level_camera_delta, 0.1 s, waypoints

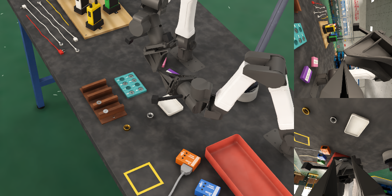R 43 1170 1298, 33 84 -44, 48 25 84, 34. L 60 1181 1284, -47 -4 88, 30 -95 11, 0. Camera 2207, 1 71 70, 100 -1 0

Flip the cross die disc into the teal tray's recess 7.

R491497504498507500500 L499503500504500493500
